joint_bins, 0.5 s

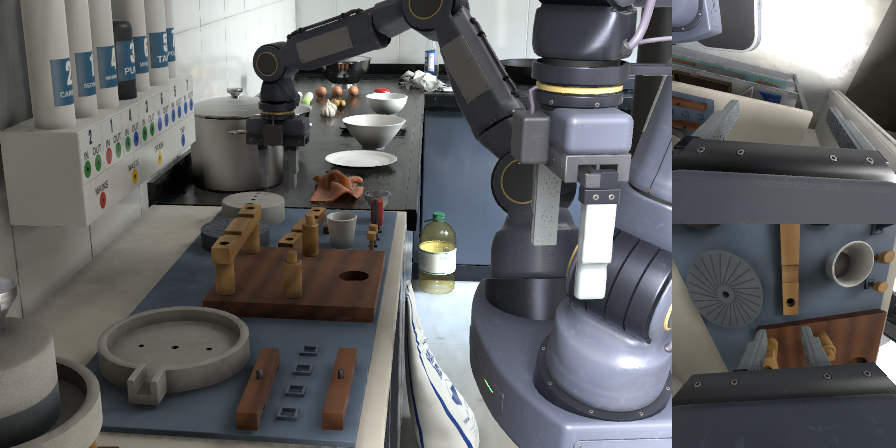R joints 31 27 2 72 -19 71 -102, 463 -504 154, 0 0 -100, -97 23 0, 42. L joints 46 -20 6 95 -13 92 -41, 214 438 336, 0 0 -100, 0 100 0, 110. Torso joints 512. Base. Camera 423 1070 565, -4 -95 -30, -100 4 0

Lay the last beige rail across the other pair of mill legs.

169 146 123 104 141 119 89 98 128 128 128 128 128 128 128 255 128 128 128 128
